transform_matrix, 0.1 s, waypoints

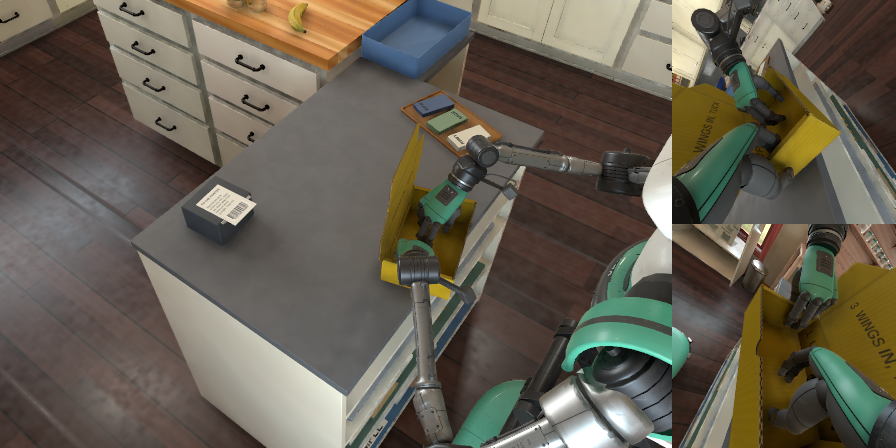R 459 -87 878, 6 -1 -100, 23 97 0, 44, tips 14 16 125, 24 77 125, 6 74 126, -10 40 66, -22 39 59. L 444 62 896, 26 2 -96, -23 97 -4, 4, tips 16 -39 122, 23 -58 124, 6 -58 123, -10 -44 56, -22 -42 51. Base. Camera 157 704 1871, 39 -52 -76, -80 -59 0
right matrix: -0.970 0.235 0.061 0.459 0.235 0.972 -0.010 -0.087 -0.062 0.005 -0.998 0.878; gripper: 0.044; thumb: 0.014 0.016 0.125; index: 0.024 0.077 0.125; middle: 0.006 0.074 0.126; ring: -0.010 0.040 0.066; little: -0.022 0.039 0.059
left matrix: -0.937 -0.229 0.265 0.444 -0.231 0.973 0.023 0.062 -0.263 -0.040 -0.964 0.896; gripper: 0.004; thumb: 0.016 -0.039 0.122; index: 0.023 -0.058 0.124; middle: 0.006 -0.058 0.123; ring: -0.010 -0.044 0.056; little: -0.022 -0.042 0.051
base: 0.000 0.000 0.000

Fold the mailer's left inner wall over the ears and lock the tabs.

right matrix: -0.972 0.227 0.053 0.461 0.227 0.974 -0.011 -0.089 -0.054 0.002 -0.999 0.861; gripper: 0.040; thumb: 0.011 0.019 0.125; index: 0.025 0.075 0.125; little: -0.021 0.039 0.059
left matrix: -0.941 -0.236 0.242 0.445 -0.235 0.972 0.032 0.064 -0.243 -0.027 -0.970 0.876; gripper: 0.008; thumb: 0.016 -0.037 0.122; index: 0.023 -0.061 0.124; middle: 0.007 -0.060 0.123; ring: -0.010 -0.043 0.056; little: -0.022 -0.042 0.052
base: 0.000 -0.001 0.000
